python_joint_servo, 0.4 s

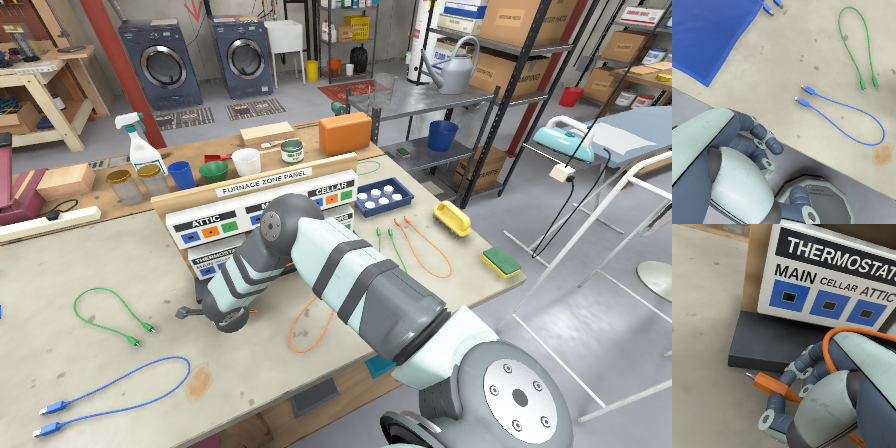R joints 101 2 33 86 37 34 51, 611 -88 28, 38 39 -84, 72 -69 1, 2, tips 14 30 90, 15 50 92, 5 38 53, -8 36 47. L joints 164 45 10 91 45 -58 8, 461 332 345, -21 -78 -58, -58 -39 72, 22, tips 13 -15 91, 14 -63 91, 5 -37 63, -8 -34 56. Torso joints 827. Base. Head -43 43. Camera 116 -54 685, 53 -50 -68, -68 -73 0
right.servo_j([1.765, 0.043, 0.574, 1.509, 0.648, 0.595, 0.887])
right.gripper.move(0.002)
right.move_thumb(0.014, 0.030, 0.090)
right.move_index(0.015, 0.050, 0.092)
right.move_middle(0.005, 0.038, 0.053)
right.move_ring(-0.008, 0.036, 0.047)
left.servo_j([2.870, 0.788, 0.176, 1.590, 0.778, -1.014, 0.142])
left.gripper.move(0.022)
left.move_thumb(0.013, -0.015, 0.091)
left.move_index(0.014, -0.063, 0.091)
left.move_middle(0.005, -0.037, 0.063)
left.move_ring(-0.008, -0.034, 0.056)
torso.move(0.827)
base.move(0.000, 0.000, 0.000)
head.move(-0.750, 0.751)

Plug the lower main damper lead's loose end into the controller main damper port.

right.servo_j([1.775, 0.047, 0.577, 1.519, 0.652, 0.593, 0.888])
right.gripper.move(0.000)
right.move_thumb(0.015, 0.039, 0.086)
right.move_index(0.017, 0.041, 0.087)
right.move_middle(0.005, 0.038, 0.052)
left.move_index(0.013, -0.063, 0.091)
left.move_ring(-0.009, -0.033, 0.055)
